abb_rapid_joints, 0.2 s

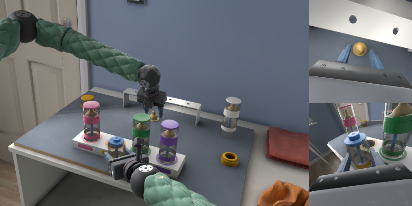R joints 86 56 -107 135 -16 -7 -89, 573 -1 74, 27 94 -22, 96 -27 -1, 55. L joints 104 34 -113 96 -104 72 -90, 892 153 48, 35 16 -92, 41 -91 0, 53. Torso joints 488. Base. Camera 64 -633 675, 65 61 -45, 71 -70 6
T_ROB_R: MoveAbsJ [86.2,55.7,-107.3,135.1,-16.2,-7.3,-88.6], vmax, fine, tool0;
T_ROB_R: g_MoveTo 54.7;
T_ROB_L: MoveAbsJ [104.3,33.6,-113.3,96.3,-103.7,72.1,-89.7], vmax, fine, tool0;
T_ROB_L: g_MoveTo 53.4;
Set_torso [488.1];
Set_base [0.0,0.0,0.0];

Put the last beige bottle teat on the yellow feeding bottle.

T_ROB_R: g_MoveTo 49.8;
T_ROB_L: MoveAbsJ [102.5,33.5,-109.9,90.5,-90.7,74.9,-99.0], vmax, fine, tool0;
